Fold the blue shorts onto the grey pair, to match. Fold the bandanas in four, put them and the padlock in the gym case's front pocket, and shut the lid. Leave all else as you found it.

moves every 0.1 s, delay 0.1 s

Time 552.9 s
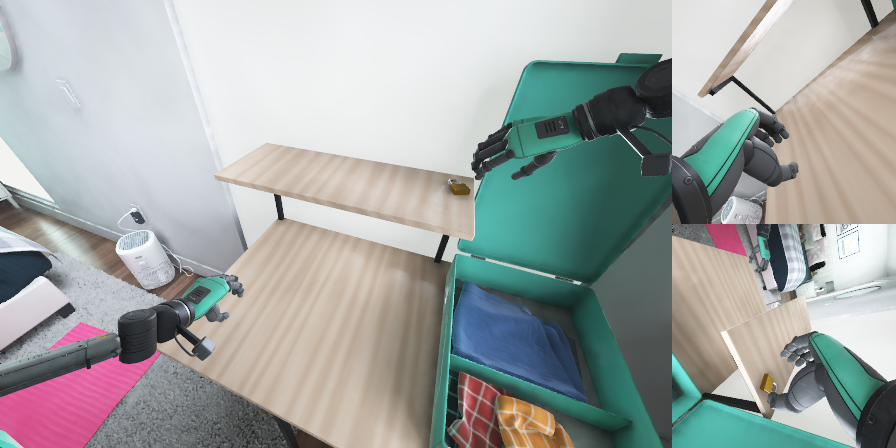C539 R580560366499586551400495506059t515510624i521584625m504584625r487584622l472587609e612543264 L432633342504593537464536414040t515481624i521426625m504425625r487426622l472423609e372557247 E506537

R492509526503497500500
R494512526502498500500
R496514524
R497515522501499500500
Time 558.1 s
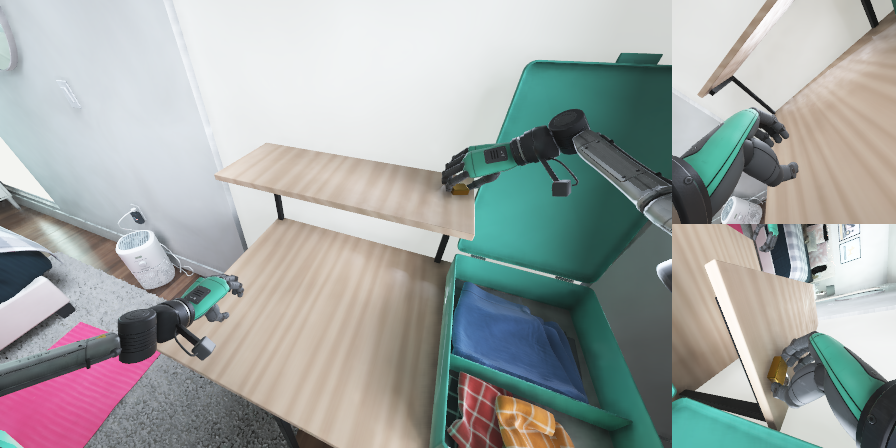C539 R577581388496584554400495501034t516525624i521574625m504575625r487570622l473572610e592545284 L432633342504593537464536414040t515481624i521426625m504425625r487426622l472423609e372557247 E506537

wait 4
R500499500
R500496499
R501490496
R501485493500501500500
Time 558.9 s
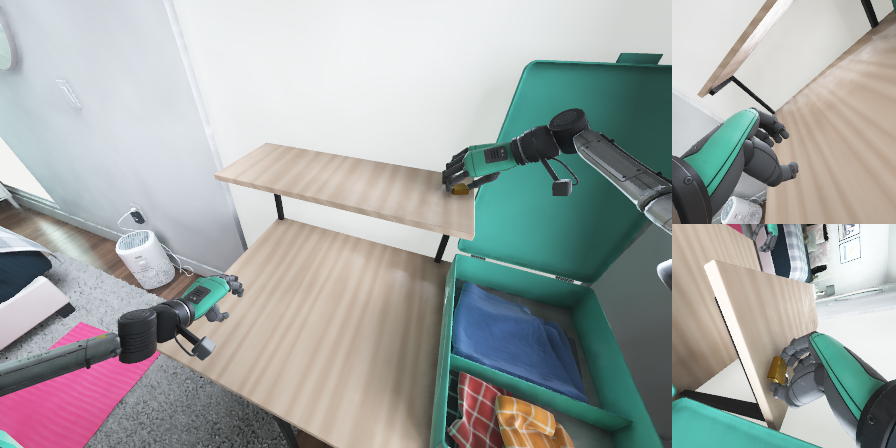C539 R577580388496584554400495501033t515526624i522574625m503574624r487569622l473571610e592545284 L432633342504593537464536414040t515481624i521426625m504425625r487426622l472423609e372557246 E506537

R502480487499502500500
R504479480498504500500
R507482473496506501500
R509487468495507501500
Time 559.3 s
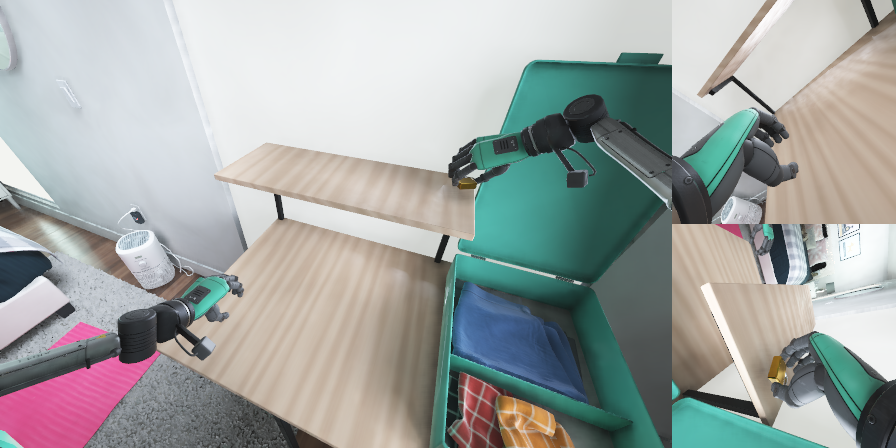C539 R578573383498585553400495505033t515526624i522574626m503573624r487569622l473571610e599545278 L432633342504593537464536414040t515481624i521426625m504425625r487426622l472423609e372557246 E506537

R510490465494508501500
R510492464494509501500
R511493464493509501500e524493467
R511494464493509500500
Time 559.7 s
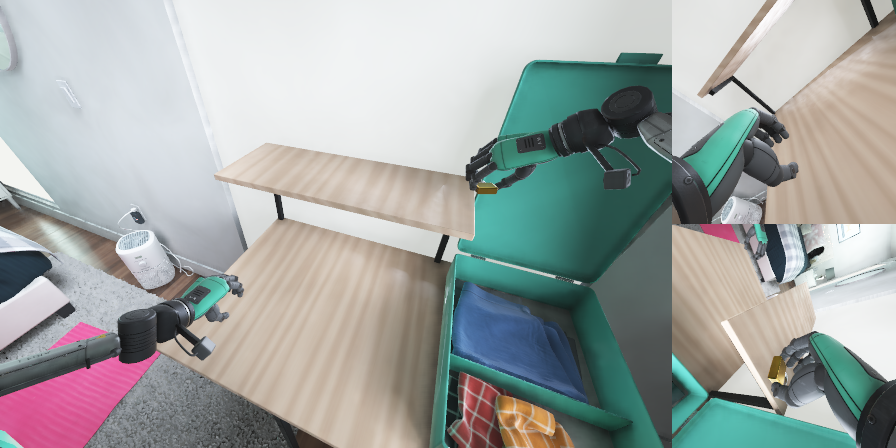C539 R582569369503588547402495517033t515526624i522574626m503573624r487569622l473571610e611545265 L431633342504593537464536414040t515481624i521426625m504425625r487426622l472423609e372557246 E506537

R511496465494510500500t502525492i498480495m501494499
R512500466494511501500
R514506468494512502500
R515512470494514502500
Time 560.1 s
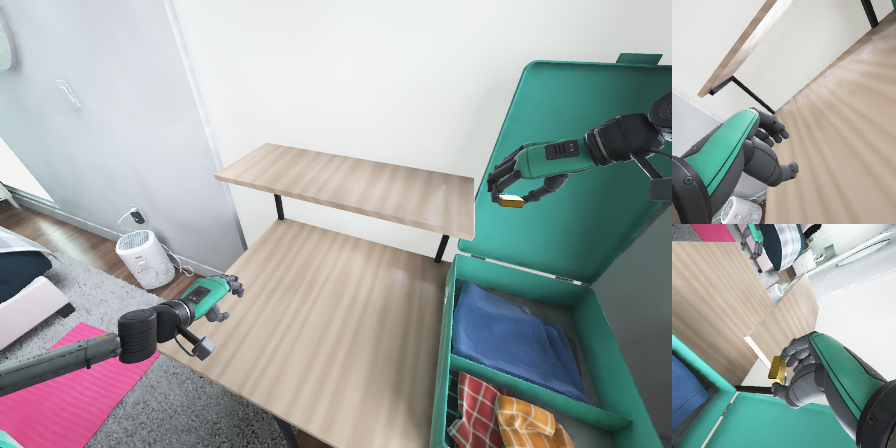C539 R587568354509592538405497531033t515526624i522574625m504574625r487569622l473571610e619542252 L432633342504593537464536414040t515481624i521426625m504425625r487426622l472423609e372557246 E506537

R515517472494515501500
R515520473494516501500
R516521473494516501500
R516521472495516502500
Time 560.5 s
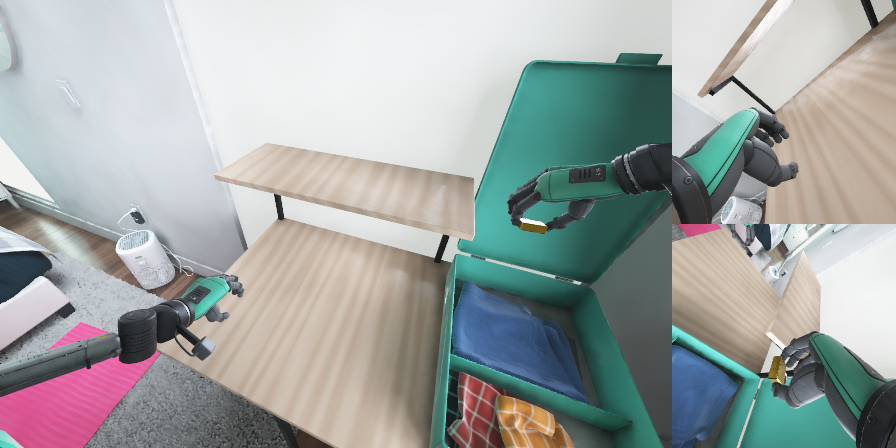C539 R593575341514595528414498551033t515526624i522574625m504574625r487569622l473571610e623540238 L432633342504593537464536414040t515481624i521426625m504425625r487426622l472423609e372557247 E506537

R516521473495516502500
R516522473495517501500
R516521473494517501500
R516521473494516501500
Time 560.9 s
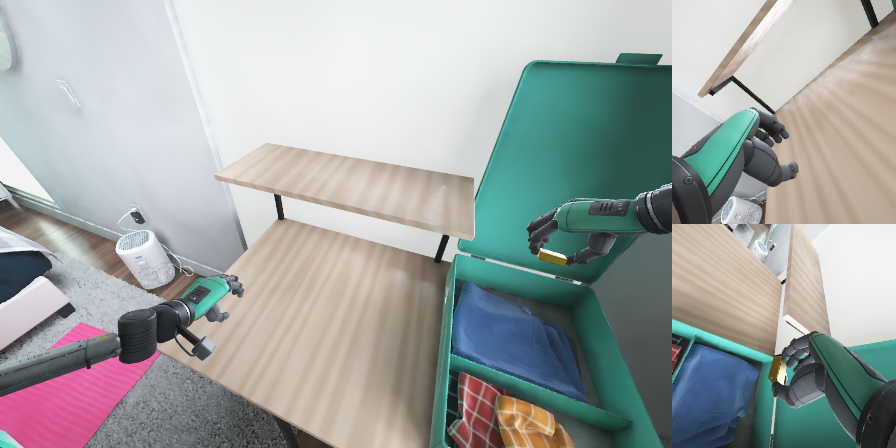C539 R600584330518597517429501570033t515526624i522574625m504574625r487569622l473571610e625537225 L431633342504593537464536414040t515481624i521426625m504425625r487426622l472423609e372557247 E506537

R517521473495516501500
R516521473495517501500
R516522473495517501500
R515523473496516500500
